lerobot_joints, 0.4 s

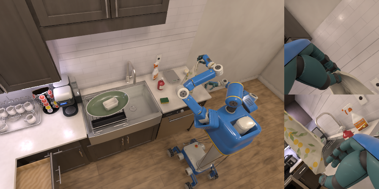R joints 16 68 -19 111 151 -52 5, 443 -150 1132, -49 86 -9, 87 50 0, 30, tips 15 24 124, 21 69 125, 4 69 125. L joints 119 64 -44 111 59 -104 63, 478 118 1560, 70 5 -71, -71 -6 -70, 0, tips 16 -38 124, 22 -53 126, 6 -52 126. Torso joints 655. Base. Camera -391 1103 2475, 57 -30 -77, -39 -92 7
{"right_j1.pos": 15.8, "right_j2.pos": 68.3, "right_j3.pos": -19.5, "right_j4.pos": 111.1, "right_j5.pos": 151.4, "right_j6.pos": -51.8, "right_j7.pos": 5.3, "right_grip.pos": 31, "right_thumb_x.pos": 15.1, "right_thumb_y.pos": 24.2, "right_thumb_z.pos": 124.1, "right_index_x.pos": 21.1, "right_index_y.pos": 69.4, "right_index_z.pos": 125.3, "right_middle_x.pos": 4.2, "right_middle_y.pos": 69.5, "right_middle_z.pos": 125.1, "left_j1.pos": 118.7, "left_j2.pos": 64.4, "left_j3.pos": -43.9, "left_j4.pos": 110.5, "left_j5.pos": 58.6, "left_j6.pos": -104.4, "left_j7.pos": 63.3, "left_grip.pos": 0, "left_thumb_x.pos": 15.6, "left_thumb_y.pos": -37.9, "left_thumb_z.pos": 124.4, "left_index_x.pos": 21.9, "left_index_y.pos": -52.5, "left_index_z.pos": 126.3, "left_middle_x.pos": 6.0, "left_middle_y.pos": -52.2, "left_middle_z.pos": 126.4, "t1.pos": 655.3, "forward.pos": 0.0, "left.pos": 0.0, "turn_left.pos": 0.0}

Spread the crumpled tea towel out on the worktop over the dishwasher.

{"right_j1.pos": 15.7, "right_j2.pos": 68.3, "right_j3.pos": -19.4, "right_j4.pos": 111.0, "right_j5.pos": 151.4, "right_j6.pos": -52.0, "right_j7.pos": 5.2, "right_grip.pos": 32, "right_thumb_x.pos": 15.3, "right_thumb_y.pos": 23.8, "right_thumb_z.pos": 124.2, "right_index_x.pos": 21.0, "right_index_y.pos": 69.2, "right_index_z.pos": 125.1, "right_middle_x.pos": 4.2, "right_middle_y.pos": 69.6, "right_middle_z.pos": 125.0, "left_j1.pos": 118.8, "left_j2.pos": 64.2, "left_j3.pos": -44.0, "left_j4.pos": 110.5, "left_j5.pos": 58.5, "left_j6.pos": -104.5, "left_j7.pos": 63.4, "left_grip.pos": 0, "left_thumb_x.pos": 20.3, "left_thumb_y.pos": -75.8, "left_thumb_z.pos": 103.3, "left_index_x.pos": 18.0, "left_index_y.pos": -24.5, "left_index_z.pos": 111.0, "left_middle_x.pos": 4.9, "left_middle_y.pos": -38.2, "left_middle_z.pos": 118.0, "t1.pos": 655.3, "forward.pos": 0.0, "left.pos": 0.0, "turn_left.pos": 0.0}
